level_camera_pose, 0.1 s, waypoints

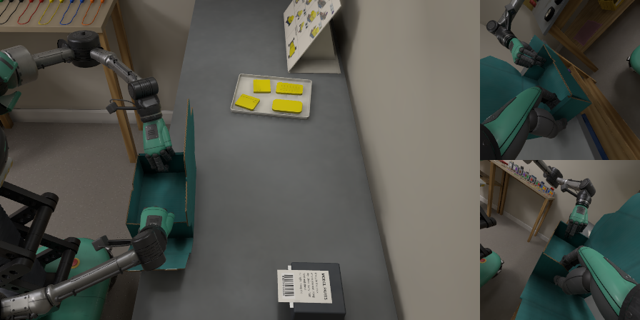R -228 931 612, -13 96 23, 1 -23 97, 0, tips 15 44 123, 23 57 125, 7 55 127, -9 32 81, -18 32 68. L -226 934 851, 23 97 9, -6 -8 100, 8, tips 15 -38 124, 23 -61 124, 6 -61 123, -10 -44 55, -22 -42 50. Base. Camera 973, -1 73 68, 100 1 0
R443733403487596523501477597000t500500500i500500500m500500500r500500500l500500500 L443733463523597509494492600008t500500500i500500500m500500500r500500500l500500500 B500500500

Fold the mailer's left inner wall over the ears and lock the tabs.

R443733403486596523501477597001t504527486i497486495m499487493r501500501l500501499 L443738462520598509494492599000t501489497i500500499l501500500
